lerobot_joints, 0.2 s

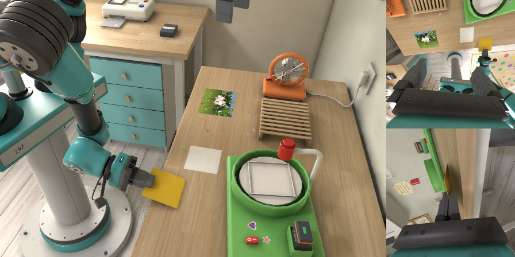R joints -14 61 134 3 -82 70, 569 -78 32, 91 28 -30, -29 -9 -95, 0. L joints -17 29 78 -20 79 21, 649 215 420, 0 0 -100, 0 -100 0, 94. Camera 933 -501 706, -36 66 -66, 87 49 1
{"right_j1.pos": -13.6, "right_j2.pos": 61.0, "right_j3.pos": 133.5, "right_j4.pos": 3.3, "right_j5.pos": -82.0, "right_j6.pos": 70.2, "right_grip.pos": 0, "left_j1.pos": -16.6, "left_j2.pos": 29.2, "left_j3.pos": 78.3, "left_j4.pos": -19.6, "left_j5.pos": 79.1, "left_j6.pos": 21.4, "left_grip.pos": 100}

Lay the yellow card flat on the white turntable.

{"right_j1.pos": -14.8, "right_j2.pos": 58.5, "right_j3.pos": 133.3, "right_j4.pos": 4.5, "right_j5.pos": -79.2, "right_j6.pos": 70.3, "right_grip.pos": 0, "left_j1.pos": -16.5, "left_j2.pos": 29.2, "left_j3.pos": 78.2, "left_j4.pos": -19.6, "left_j5.pos": 79.1, "left_j6.pos": 21.4, "left_grip.pos": 100}
